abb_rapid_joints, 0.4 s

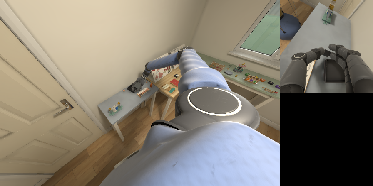R joints 70 63 -109 67 -37 50 87, 728 -550 88, 7 73 -68, 94 18 29, 13, tips 0 -17 177, 15 16 177, -15 21 178. Torso joints 922. Base. Head -43 49. Camera 113 -64 935, 48 -45 -76, -68 -73 0
MoveAbsJ [70.4,62.6,-109.3,66.9,-37.4,50.2,87.1], vmax, fine, tool0;
g_MoveTo 13.2;
Set_thumb [0.0,-17.0,176.6];
Set_index [15.2,16.0,177.5];
Set_middle [-15.2,21.2,178.3];
Set_torso [922.4];
Set_base [0.0,0.0,0.0];
Set_head [-43.2,48.8];

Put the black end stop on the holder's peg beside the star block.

MoveAbsJ [71.2,65.6,-112.9,67.4,-41.7,53.0,81.5], vmax, fine, tool0;
g_MoveTo 0.0;
Set_thumb [0.0,-12.0,174.6];
Set_index [15.2,14.0,176.5];
Set_middle [-15.2,15.2,176.3];
Set_head [-43.1,48.8];
